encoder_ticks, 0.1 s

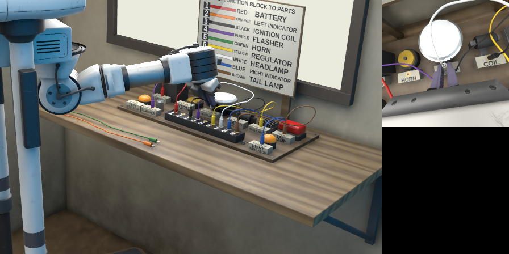R joints 20 100 -102 90 71 -57 59, 868 270 67, 52 20 -83, 35 -94 0, 10. Torso joints 628. Base. Camera -218 -1372 727, 49 80 -36, 86 -51 5
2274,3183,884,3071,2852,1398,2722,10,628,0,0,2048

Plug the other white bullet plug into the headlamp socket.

2271,3175,878,3069,2844,1401,2725,0,628,0,0,2048
